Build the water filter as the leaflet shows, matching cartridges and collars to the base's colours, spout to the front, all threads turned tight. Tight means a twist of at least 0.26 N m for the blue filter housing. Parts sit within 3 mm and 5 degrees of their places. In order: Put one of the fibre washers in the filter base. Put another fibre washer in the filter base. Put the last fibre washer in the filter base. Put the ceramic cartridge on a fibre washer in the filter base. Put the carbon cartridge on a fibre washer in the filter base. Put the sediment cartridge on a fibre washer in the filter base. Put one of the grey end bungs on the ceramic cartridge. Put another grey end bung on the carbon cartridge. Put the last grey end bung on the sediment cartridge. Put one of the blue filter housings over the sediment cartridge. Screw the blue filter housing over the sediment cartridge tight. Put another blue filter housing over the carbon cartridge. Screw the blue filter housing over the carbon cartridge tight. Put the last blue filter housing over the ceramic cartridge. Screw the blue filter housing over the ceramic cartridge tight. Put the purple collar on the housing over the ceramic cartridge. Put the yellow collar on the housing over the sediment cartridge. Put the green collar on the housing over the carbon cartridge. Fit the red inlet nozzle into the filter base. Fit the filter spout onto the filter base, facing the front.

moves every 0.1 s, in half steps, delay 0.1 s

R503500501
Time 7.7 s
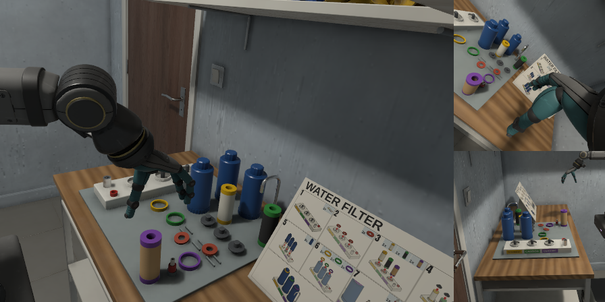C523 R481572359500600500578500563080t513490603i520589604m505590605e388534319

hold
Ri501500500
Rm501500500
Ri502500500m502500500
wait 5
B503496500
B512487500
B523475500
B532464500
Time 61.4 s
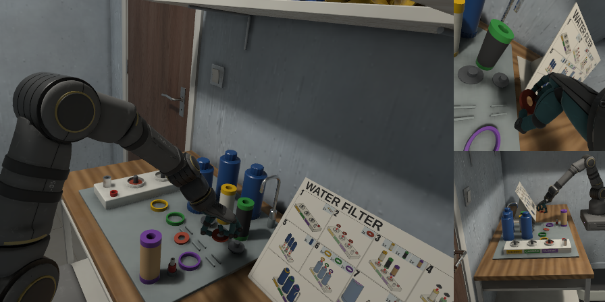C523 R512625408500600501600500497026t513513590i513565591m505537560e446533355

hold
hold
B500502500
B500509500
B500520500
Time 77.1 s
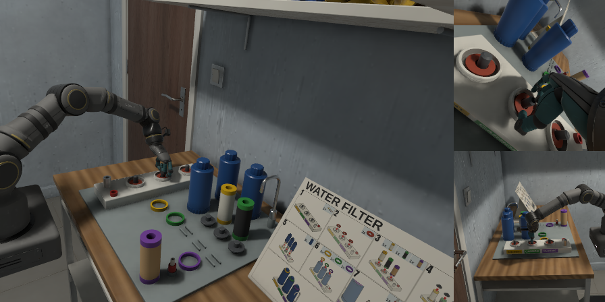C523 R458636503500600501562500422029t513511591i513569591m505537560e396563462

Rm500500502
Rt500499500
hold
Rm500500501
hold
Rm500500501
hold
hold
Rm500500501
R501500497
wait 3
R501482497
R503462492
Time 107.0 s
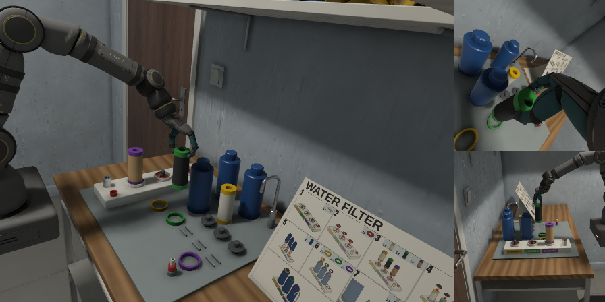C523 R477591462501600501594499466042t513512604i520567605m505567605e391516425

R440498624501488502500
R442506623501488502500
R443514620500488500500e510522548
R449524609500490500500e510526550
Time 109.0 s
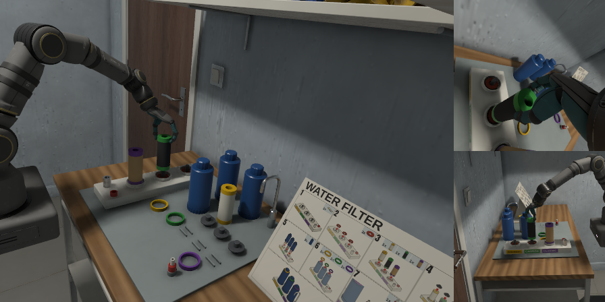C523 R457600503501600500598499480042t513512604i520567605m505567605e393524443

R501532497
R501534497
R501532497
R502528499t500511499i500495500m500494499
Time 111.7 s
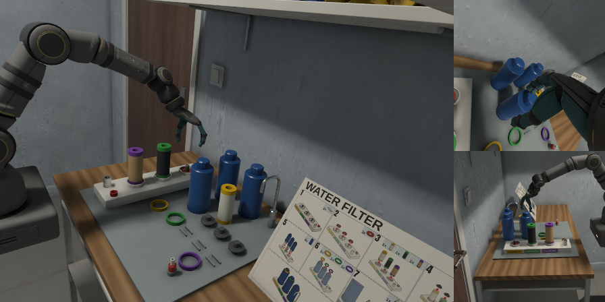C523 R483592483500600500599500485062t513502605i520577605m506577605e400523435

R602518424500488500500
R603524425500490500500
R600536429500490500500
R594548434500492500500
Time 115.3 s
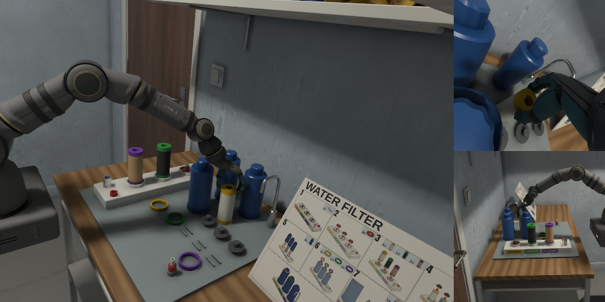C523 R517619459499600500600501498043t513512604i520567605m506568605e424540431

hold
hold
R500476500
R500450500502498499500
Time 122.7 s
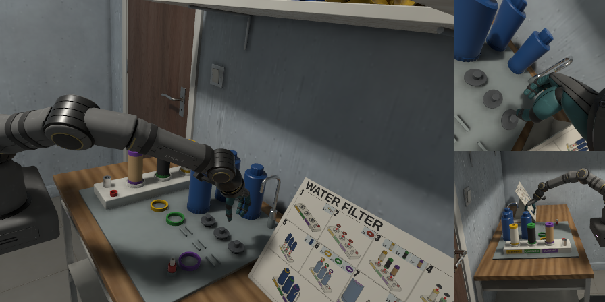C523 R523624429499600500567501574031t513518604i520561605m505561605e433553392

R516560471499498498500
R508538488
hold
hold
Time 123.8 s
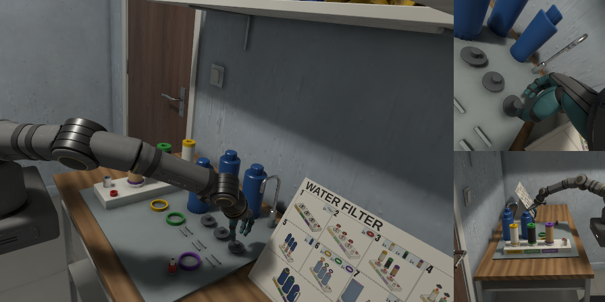C523 R525633424500600500566500575031t513518604i520561605m505561605e437563391

R500516504
R499532507
R499540507
R498536505
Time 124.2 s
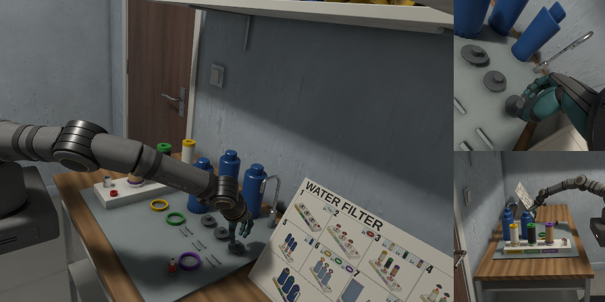C523 R525636425500600500566500575031t513518604i520561605m505561605e437564391

R499522503
R498512501
hold
Rt500502500i500497500m500497500
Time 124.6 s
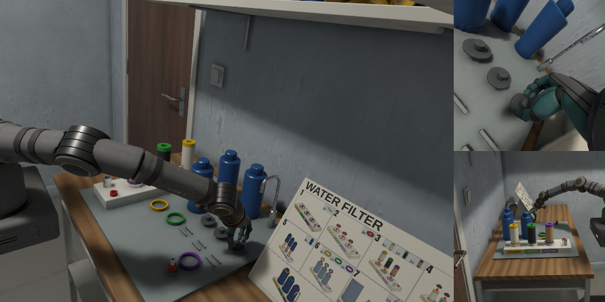C523 R525640425500600500566500575031t513518604i520561605m505561605e437567392

Rt500508500i500492500m500492500
R500500500t500512500i500488500m500488500
Rt500505500i500496500m500496500
Rt500505499i500497499m500498499
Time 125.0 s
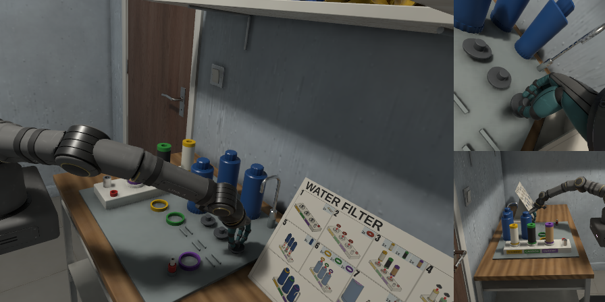C523 R525641425500600500566500575015t513525604i520552606m505553606e437567392

Rt501508498i499497499m500496498
Rt501507498m500496498
hold
Ri500497499m500496499
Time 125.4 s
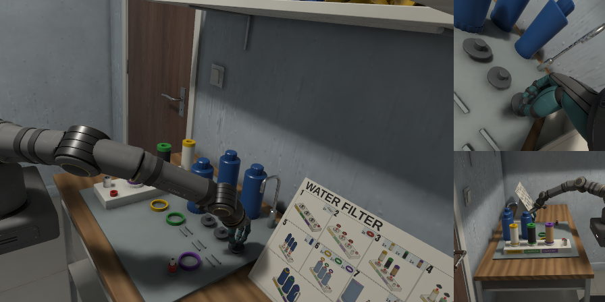C523 R525641425500600500566500575012t513527604i519551605m506552605e437567392

Rt500506498i500496499
hold
Rt500507498
R500496500
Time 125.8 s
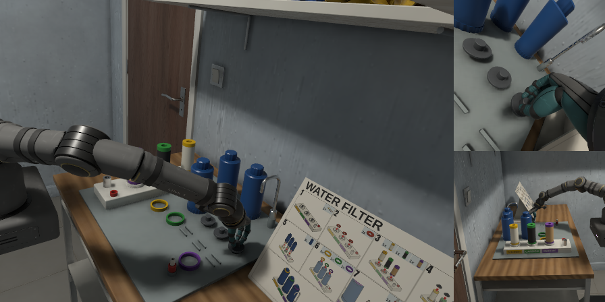C523 R525641425500600500566500575012t513527604i520550605m506552605e437567392

R499482503m499496498
R492464508501498502500t500508498
R473446523
R452434540m500496499
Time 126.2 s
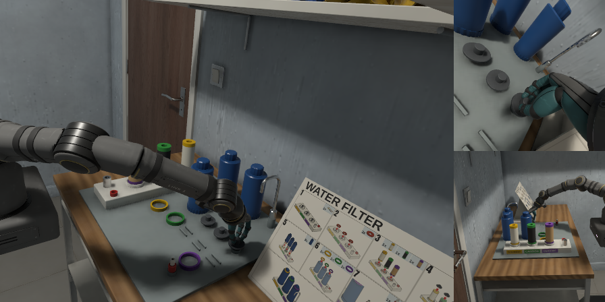C523 R524637426500600500566500575011t513527604i520550605m505552605e437565392

R430426556500500500500t500508498i499496499
R419420565500502500500t500509497m500495498
R411418571i499495498m500494498
R409418572500504500500
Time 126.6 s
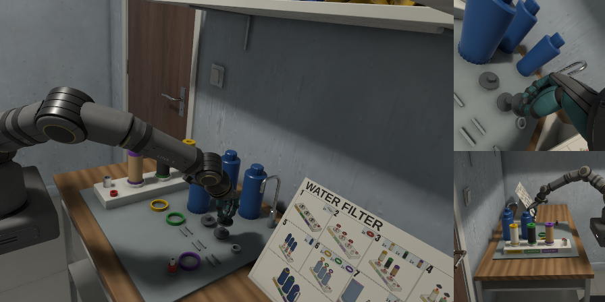C523 R513624435500600500566500575011t513528604i520550605m505552605e431549390

R405420573
R404422571
R402422570501498502500
R400424567501496502500
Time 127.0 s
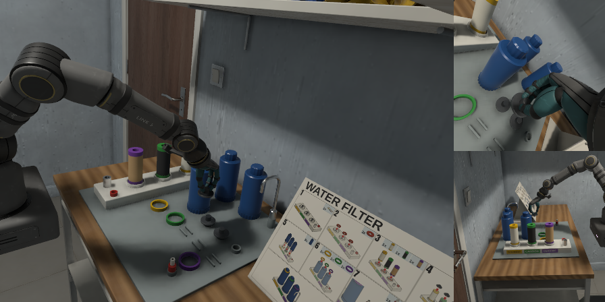C523 R497610448501600500567500574011t513527604i520550605m505552605e420531394

R399426563501492502500
R395430560501490502500
R389438561501484502500e416456517
R385446562501480502500
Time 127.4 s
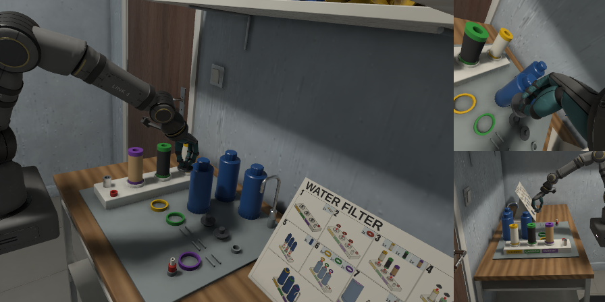C523 R479598459500600500564500577011t513527604i520550605m505552605e405520399

R385462567501472502500
R385476571501466502500
R385496577501460502500
R388510579500458500500
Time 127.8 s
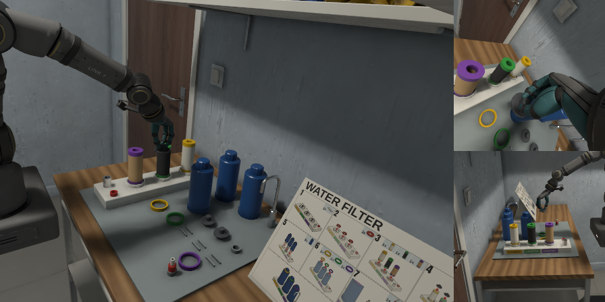C523 R459591470500600500551500586011t513527604i520550605m505552605e391514403

R398520576500456500500
R412524568500460500500
R432524555501466502500
R452520540501476502500
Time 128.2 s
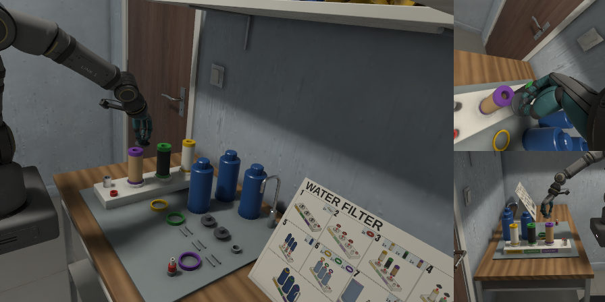C523 R442595483501600500528500596011t513527604i520550605m505552605e389513406

R473514523501486502500
hold
hold
hold
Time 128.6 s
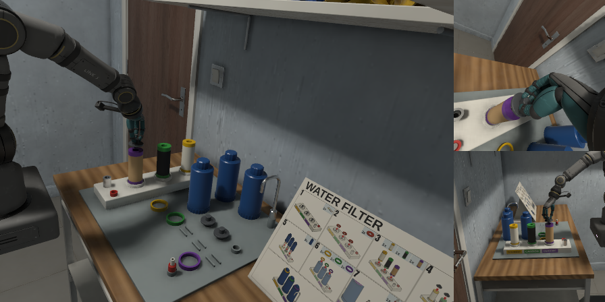C523 R437597487500600500520500598011t513527604i520550605m505552605e393514405

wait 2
R504500498
hold
R504500498
hold
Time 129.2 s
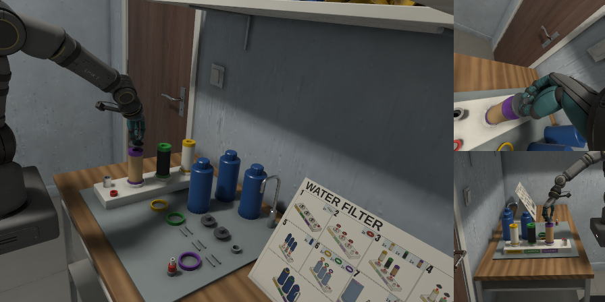C523 R437597487500600500520500598011t513527604i520550605m505552605e393514405

hold
R499508498503500497500
R498516496504500494500
R498524496t499509498i499496499
R501526497t499507498i500497499m500496498
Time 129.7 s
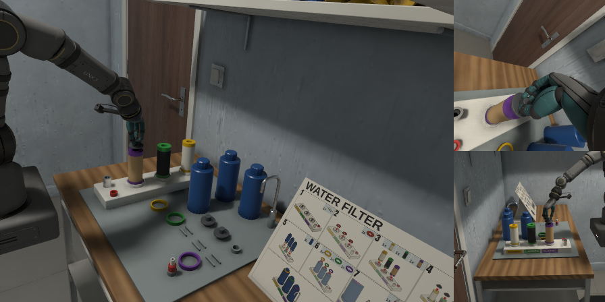C523 R437599487502600502520498598011t513527604i520550605m505552605e393514405

R500520500t500502500i500499500m500499500
Rt501500500i500501500m500501500
Rt501499500i500502500m500501500
R502500499t500498500i500502500m500502500
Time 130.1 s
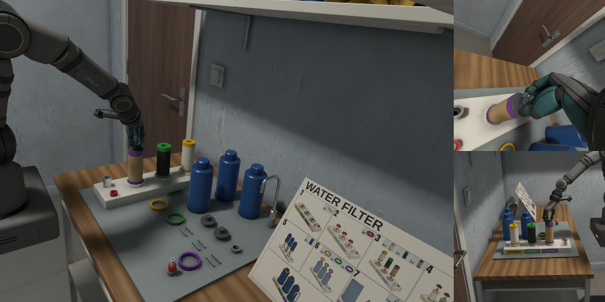C523 R437602487502600502520498598013t513526604i520551605m505553606e396515404

Rt500498500i500503500m500502500
Rt500494500i500506500m500506500
Ri500506500
Ri500505500
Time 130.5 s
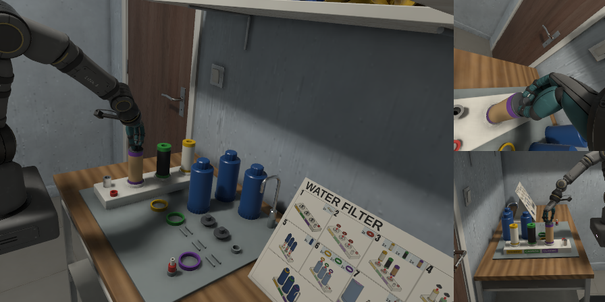C523 R437602486502600502520498598021t513522604i520555605m505557605e396515404

Ri500503500
hold
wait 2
R506484498
R515468494t500498500i500502500m500502500
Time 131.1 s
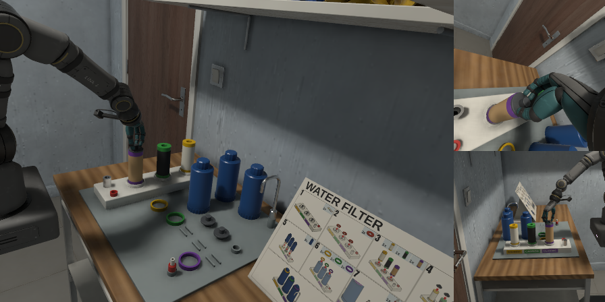C523 R437602486502600502520498598027t513520604i520559605m505559605e396515404

R544462481
R575466466
R604474453
R616480446
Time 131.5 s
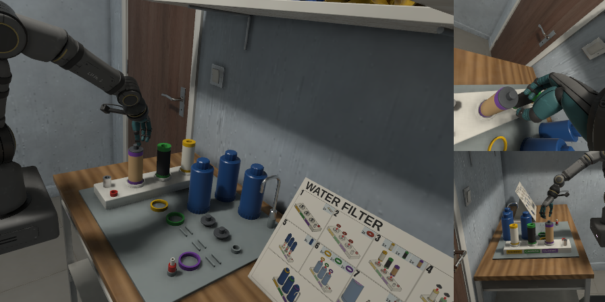C523 R445596483502600502520498598030t513518604i520561605m505561605e395515403

R620490440498500501500
R620498434
R615514427
R606526422500500500500
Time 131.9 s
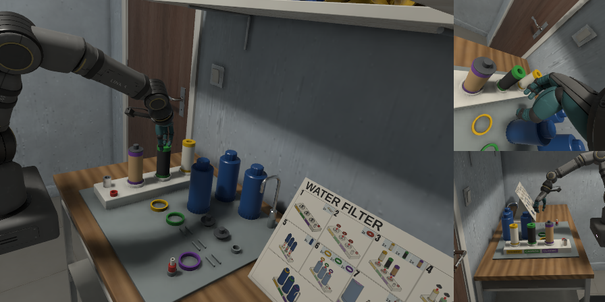C523 R465594472502600502520498598030t513518604i520561605m505561605e405520398

R599544421
R595554422
R595564427498500501500
R597568432
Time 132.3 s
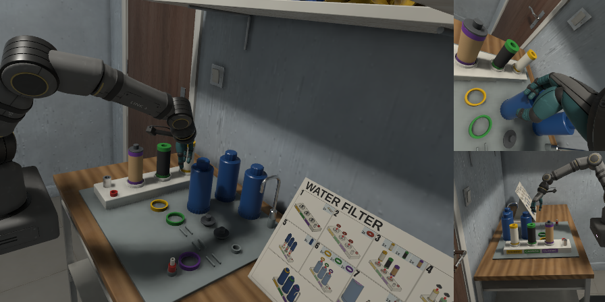C523 R482602459501600502519498598030t513518604i520561605m505561605e416529392

R597570437
R598572440
R596574444497500499500
R593578447
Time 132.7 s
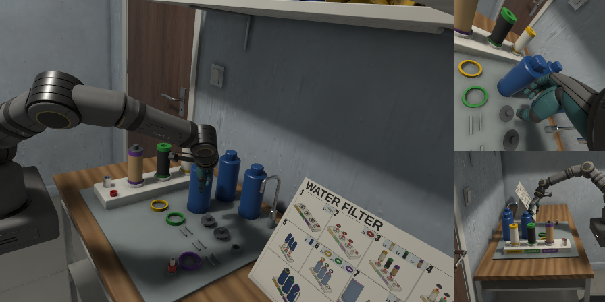C523 R499614448500600501519499598030t513518604i520561605m505561605e427542390

R581578455
R566576461
R545566472
R528554484
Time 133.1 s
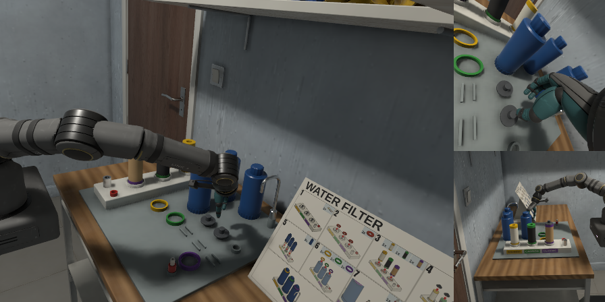C523 R512628440500600500519500598030t513518604i520561605m505561605e436559394

R514534492498500501500
hold
hold
hold
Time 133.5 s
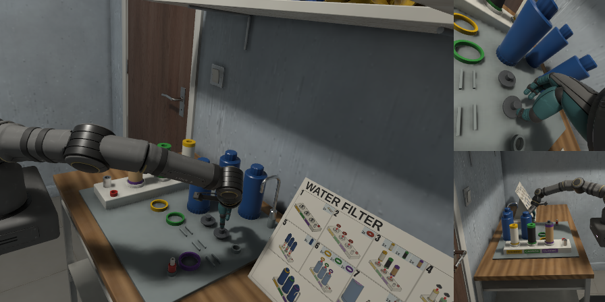C523 R515633438500600500519500598030t513518604i520561605m505561605e439568397

hold
hold
hold
R499498503
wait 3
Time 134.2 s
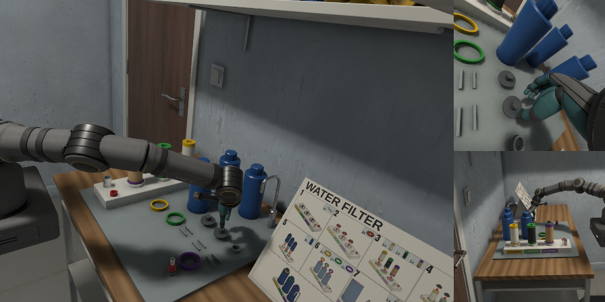C523 R515633438500600500519501598030t513518604i520561605m505561605e439567397

R497516499502502499500
R496532500
R496542500
R498536501
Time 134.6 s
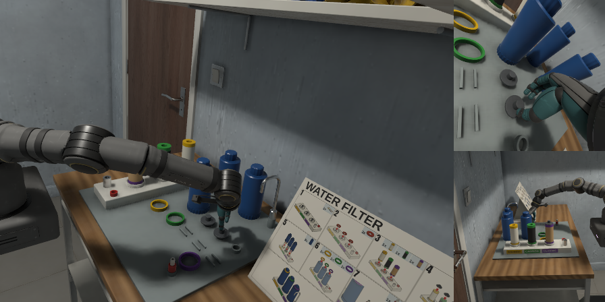C523 R514636438500600500520500598030t513518604i520561605m505561605e439568396

R498522501
R500510500
hold
Rt500503500i500498500m500497499
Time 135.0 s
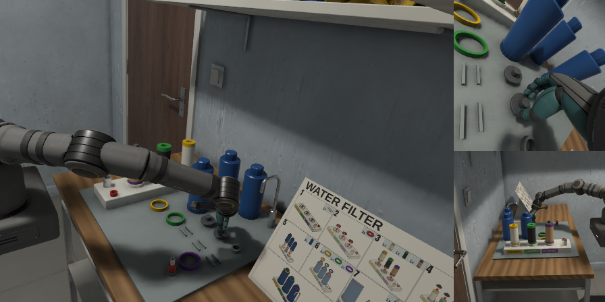C523 R514640438500600500520500598030t513518604i520561605m505561605e439570396

R501500502t500508500i500492500m500491499
Rt500512500i500489500m500488500
Rt500506500i500494500m500495500
R500500500t500504499i499499499
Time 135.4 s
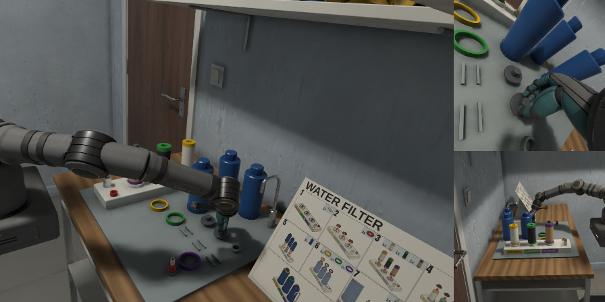C523 R514641438500600500520500598014t513526604i520553605m505552605e439571397

Rt501507497i499499499m500499498
Rt501509497i499498499m500497498
Rt500506499
Rt500503499m500497499
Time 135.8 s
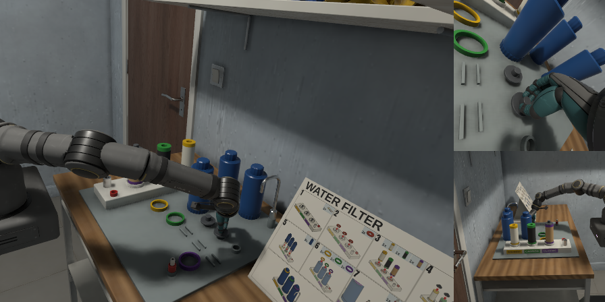C523 R514641438500600500520500598012t513528603i520553605m505553604e439571397

hold
Rt500504499
hold
R500496500
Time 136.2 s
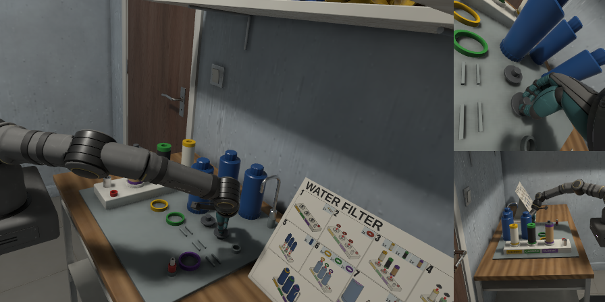C523 R514641438500600500520500598012t513527604i519552604m505553604e439571397

R498482501
R496462502
R482440510
R463424520
